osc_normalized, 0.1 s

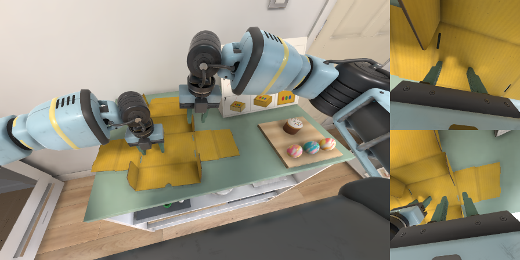R 515 -87 134, 10 6 -99, -10 -99 -7, 35. L 500 84 15, 1 0 -100, -6 -100 0, 59. Base. Head -12 50. Camera 204 -17 454, 63 -13 -76, -21 -98 0

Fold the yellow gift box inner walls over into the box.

[-0.161, 0.013, -0.014, -0.006, -0.041, -0.008, 0.36, 0.000, 0.000, 0.000, 0.000, 0.000, 0.000, -0.08, 0.000, 0.000, 0.000, 0.000, 0.000]
